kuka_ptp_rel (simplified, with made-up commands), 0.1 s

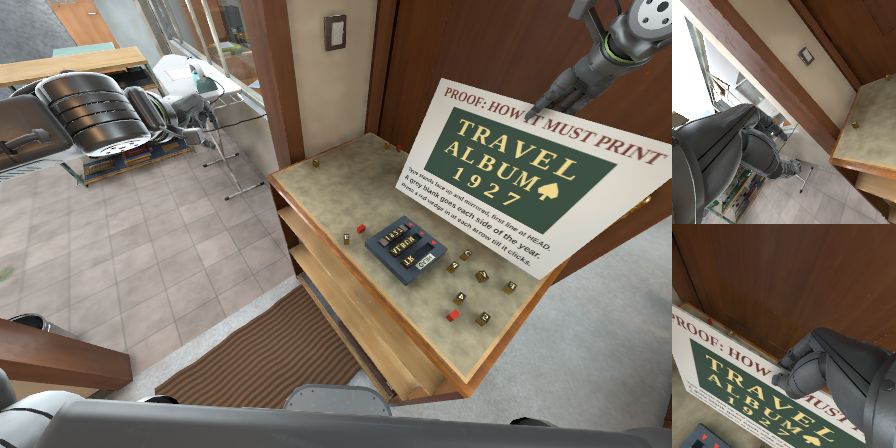R joints 134 57 -119 84 91 -74 77, 594 -357 344, 14 36 -92, 71 -68 -16, 0, tips 13 31 103, 18 40 105, 4 39 103, -11 39 102, -23 40 92. L joints 128 72 -113 127 49 -58 69, 541 267 315, 47 -1 -88, -88 0 -47, 20, tips 12 -17 105, 12 -61 106, 5 -37 62, -8 -34 55, -18 -33 50. Torso joints 732. Base. Camera 131 3 539, 65 3 -76, 5 -100 0

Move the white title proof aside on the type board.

R: PTP_REL {A1 -0.58, A2 0.04, A3 -0.17, A4 -0.11, A5 -0.46, A6 0.50, A7 0.50}
L: GRIP(19.1)
